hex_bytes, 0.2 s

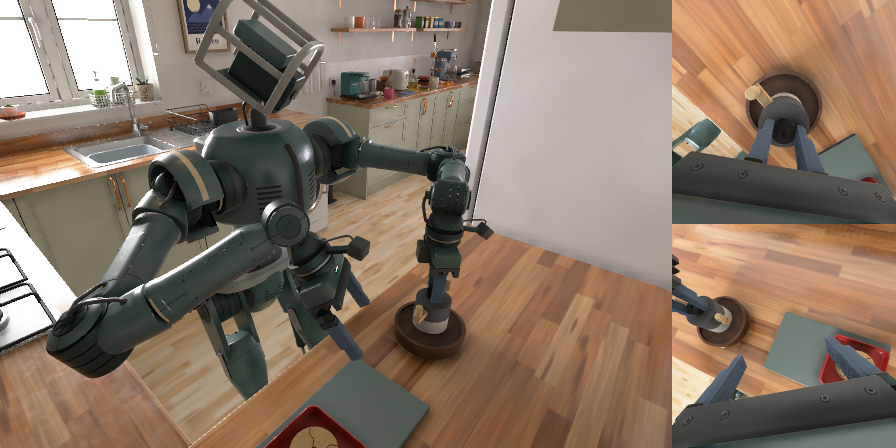R 38 426 461, 53 84 -8, -15 0 -99, 110. L 204 478 613, 0 100 0, -4 0 -100, 29. Base. Camera 596, 0 47 88, 100 0 0

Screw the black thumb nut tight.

8008008008008008000008008008008008008A9FFF800800800
